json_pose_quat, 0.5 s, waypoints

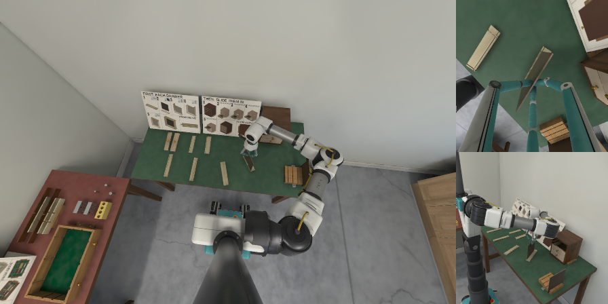R 481 -84 139, 0 -1 -100, 46 -89 1, 0, tips 0 -5 198, 4 5 198, -3 5 199. Base. Camera 33 0 1181, 40 5 -92, 12 -99 0
{"arm": {"position": [0.481, -0.084, 0.139], "rotation": [0.005, 0.971, 0.238, -0.001], "gripper": 0.000, "thumb": [0.000, -0.005, 0.198], "index": [0.004, 0.005, 0.198], "middle": [-0.003, 0.005, 0.199]}, "base": [0.000, 0.000, 0.000]}

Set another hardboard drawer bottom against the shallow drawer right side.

{"arm": {"position": [0.480, -0.085, 0.138], "rotation": [0.005, 0.971, 0.238, -0.004], "thumb": [0.000, -0.006, 0.198], "index": [0.005, 0.005, 0.198], "middle": [-0.004, 0.005, 0.199]}}
